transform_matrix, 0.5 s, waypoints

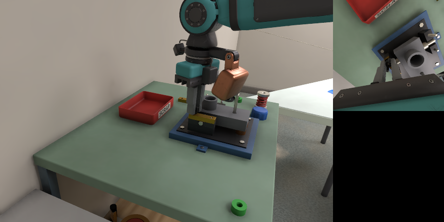R 761 126 935, 0 0 -100, -10 -99 0, 15. Camera 467 611 1190, 56 -71 -43, -77 -63 4
matrix: 0.995 -0.102 0.001 0.761 -0.102 -0.995 0.001 0.126 0.001 -0.001 -1.000 0.935; gripper: 0.015

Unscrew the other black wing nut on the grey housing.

matrix: 0.999 -0.034 -0.001 0.761 -0.034 -0.999 -0.001 0.126 -0.001 0.001 -1.000 0.935; gripper: 0.044
